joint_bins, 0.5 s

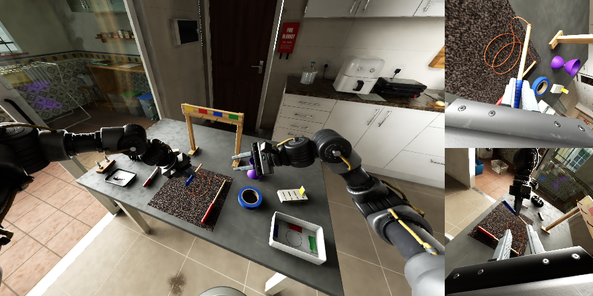R joints 51 34 -35 118 -68 -6 -146, 513 -58 267, 23 85 -47, 80 11 60, 31. L joints 92 37 -106 104 -43 -2 -11, 562 132 142, 21 -49 -85, 17 -84 52, 14. Torso joints 760. Base. Camera 135 -1 663, 76 -1 -65, -1 -100 0

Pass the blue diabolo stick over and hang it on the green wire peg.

125 119 128 123 126 120 123 73 115 118 150 107 138 170 175 1 128 128 128 128
